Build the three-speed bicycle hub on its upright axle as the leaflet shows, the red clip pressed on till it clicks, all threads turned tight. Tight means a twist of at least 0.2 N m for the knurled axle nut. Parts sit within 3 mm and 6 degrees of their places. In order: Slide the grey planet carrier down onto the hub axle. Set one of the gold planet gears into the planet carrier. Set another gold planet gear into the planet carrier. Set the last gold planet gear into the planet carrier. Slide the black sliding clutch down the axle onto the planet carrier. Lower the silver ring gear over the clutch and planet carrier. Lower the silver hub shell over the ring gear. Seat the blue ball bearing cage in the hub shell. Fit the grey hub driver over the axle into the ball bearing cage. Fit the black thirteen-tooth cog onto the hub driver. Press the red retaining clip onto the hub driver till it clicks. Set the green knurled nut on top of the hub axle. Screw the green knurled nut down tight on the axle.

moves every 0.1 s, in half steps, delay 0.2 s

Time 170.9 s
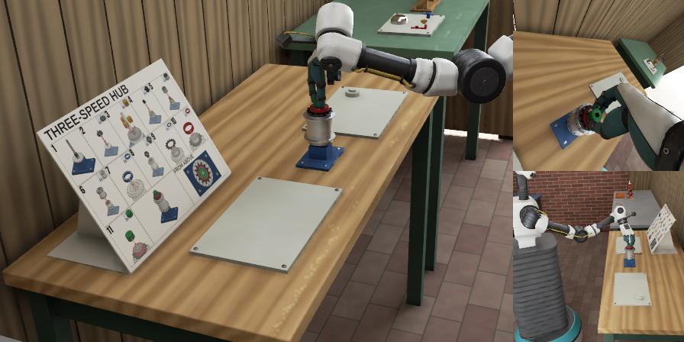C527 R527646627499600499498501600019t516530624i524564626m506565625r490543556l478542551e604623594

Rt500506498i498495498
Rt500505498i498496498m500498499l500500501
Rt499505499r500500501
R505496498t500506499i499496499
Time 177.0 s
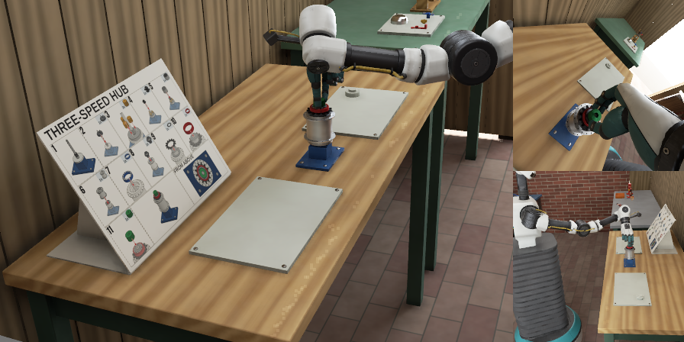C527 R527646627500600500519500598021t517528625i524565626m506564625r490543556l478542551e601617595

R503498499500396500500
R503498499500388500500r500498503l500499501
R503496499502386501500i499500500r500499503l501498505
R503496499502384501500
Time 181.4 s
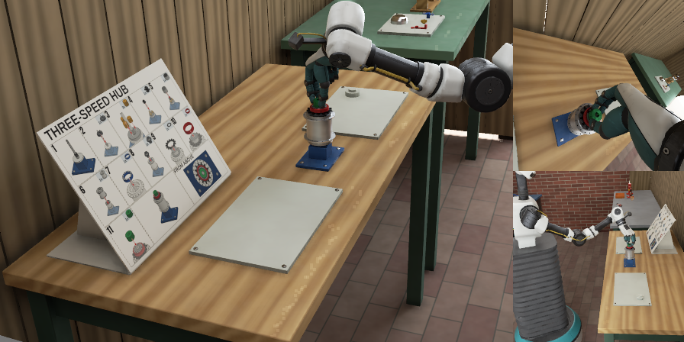C527 R527646627500600499477501597018t517531624i524564625m506564624r490543556l478542551e608630595

R505496498500560500500t501517494i498490497m499492497r499500499
R505496498500530500500t501513496i498493498m500494498
Ri498492498
Rm500495498
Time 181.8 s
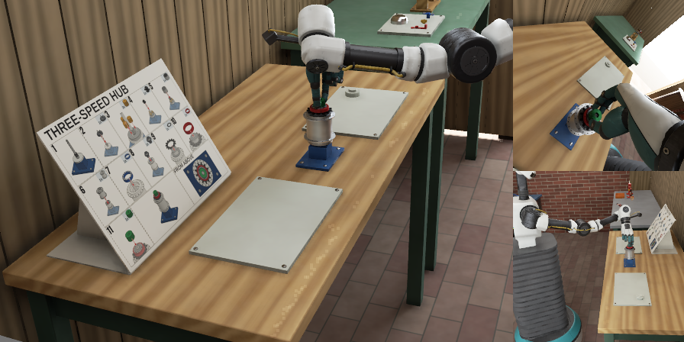C527 R527646627500600500527500596018t517531624i524564625m506564624r490543556l478542551e600614595

Rt500513496
R505496498500496500500t500509498i499494499m500497499
R505494498500482500500t500503500i500498500m500499500
R505494498500462500500t500499500i500501500m500501500
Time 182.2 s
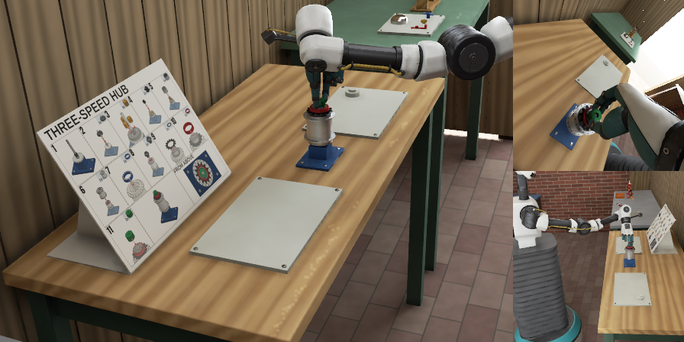C527 R527646627500600500528500596018t517530624i524564625m506564625r490543556l478542550e599612595

R503494497500438500500t499497500i500503500m500504500
R503496499500420500500i500503499
R503498499499404502500
R503498499499394502500m501500500
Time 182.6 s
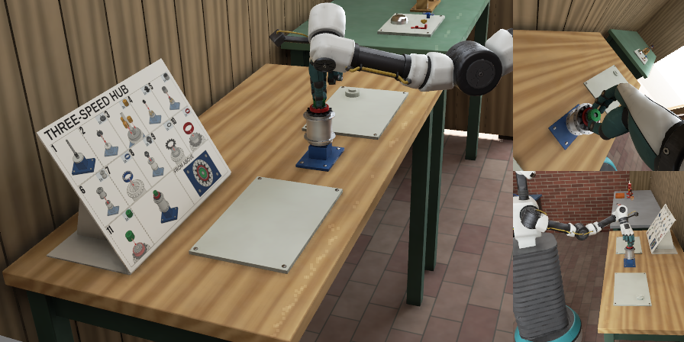C527 R527645627500600499498501600024t517528625i525567626m506566625r490543556l478542550e603621594

R503496499501386503500t499499500i499501500m501500500r500499502l500499501
R503496499502386501500m500501500r501497503l501497503
R503496499502386501500m499500500r500498506l501498505
R501496498502386501500
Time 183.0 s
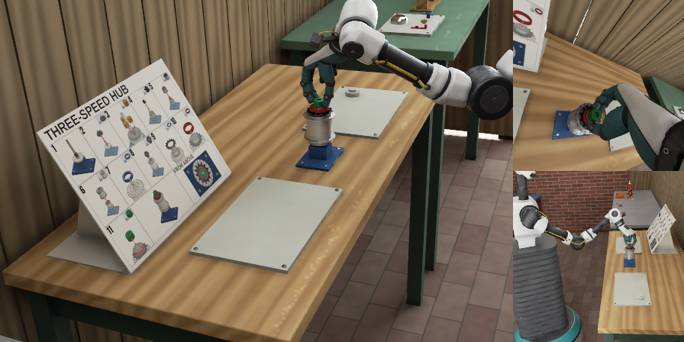C527 R527645627500600499430500572026t517526625i524568625m507568625r490542557l478541551e612636597

R501496498499384502500t499499500l500500503
R503496499500386500500r500501503l500500503
R503496499500386500500r500500502
R503496499498386499500m500501501r500500502l501500502
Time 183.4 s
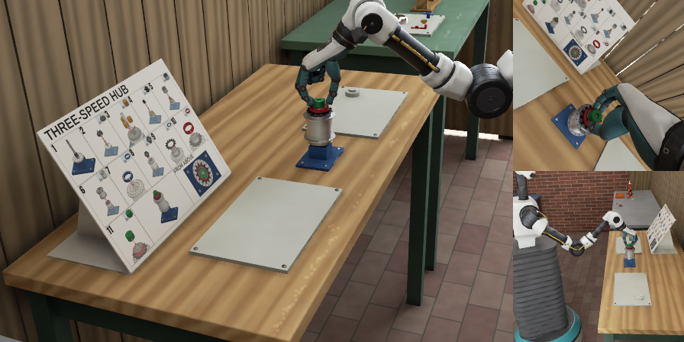C527 R527646627500600500400500500027t516526625i524568625m506568625r490540562l478539556e616641611

R503496499498386499500r500500502l501500502
R503496499498388499500r500500502
R503494499498402499500
R503494497497426501500
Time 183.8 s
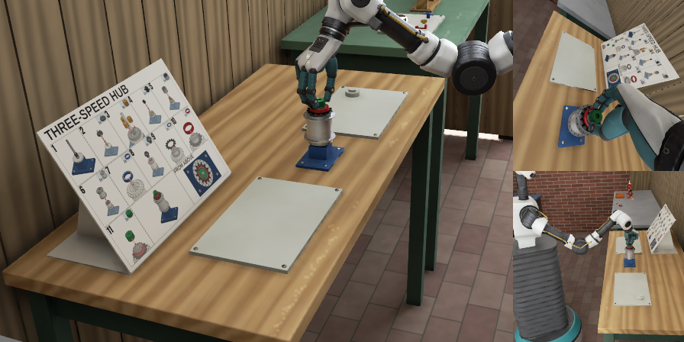C527 R527646627500600501430500428028t516525625i524568625m506569626r490541565l479539559e612632626

R503496499499444502500
R503496499502450501500
R503494499502452501500
R503496497500468500500
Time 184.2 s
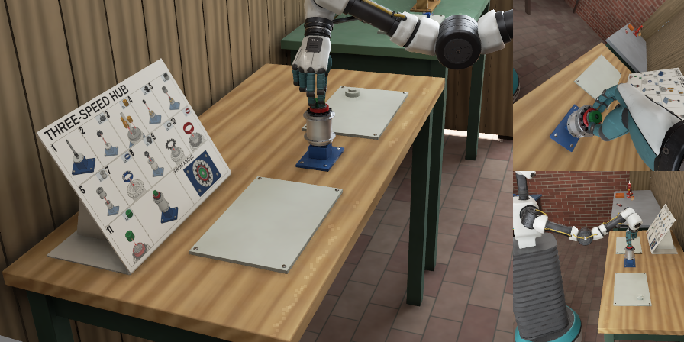C527 R527646627500600499475499403028t516525625i524568625m506569626r490541566l479539560e604617627

R505496498
hold
hold
hold
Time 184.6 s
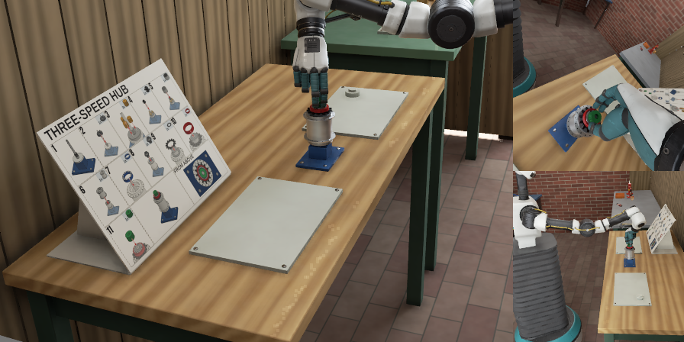C527 R527645627500600499493499400028t516525625i524568625m506569626r490541566l479539560e599604624

R503498497502504501500t499505500i500496501m500495500
R503500497502512501500
R503500497500530500500t500502500i500498500m500499499
R505498498498546499500t501511497i499497498m500496498r500500499l500500499
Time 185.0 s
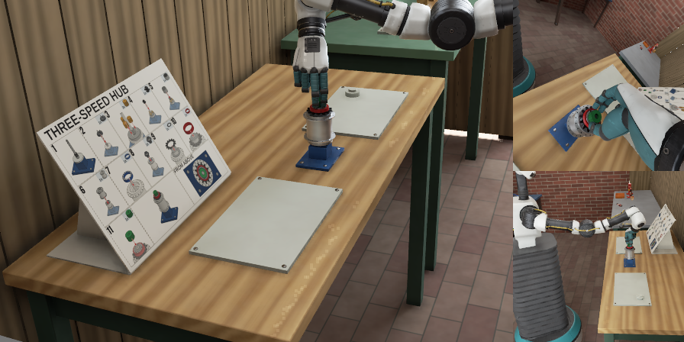C527 R527646627500600500491500400025t515527625i524567626m506566626r490541566l479539560e599605625

R505498498500564500500t500504499i500498499m500499499r500499500l501500500
R503496497500578500500t501505499i500498500
R504496495500590500500t503517495i499492498m500492497r500500499l500500499
R503496497500598500500t505530488i498486495m499486494r500500497l500500497
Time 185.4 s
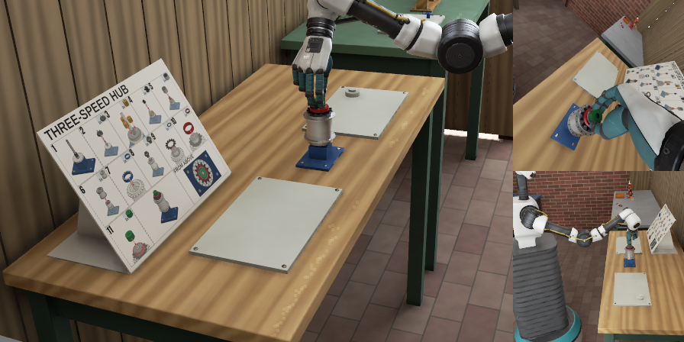C527 R527646627500600500457500410021t514529624i523564625m506565625r490540566l479539559e605620627

R501496496500606500500t505532486i498484494m499484493
R501494496500608500500t505528489i498486495m500486494r500500497l501501497
R501494496500610500500t504525491i498487496m500487495r500500497
R501494496500610500500t504522492i498489497m500489496l501501498
